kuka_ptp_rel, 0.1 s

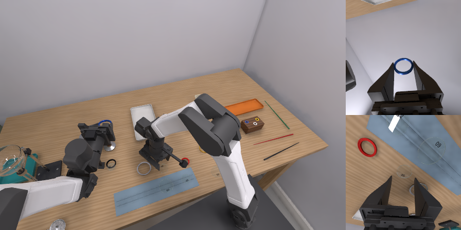R joints 25 30 108 34 90 -1, 378 -155 36, 12 5 -99, -42 91 0, 58. L joints 34 26 125 -65 101 -3, 532 17 225, 91 -40 7, 40 92 3, 49. Camera 26 -35 747, 62 -30 -73, -43 -90 0

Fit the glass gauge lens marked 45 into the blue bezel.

R: PTP_REL {A1 0.00, A2 0.00, A3 0.23, A4 -1.09, A5 0.02, A6 0.02}
L: GRIP(48.0)
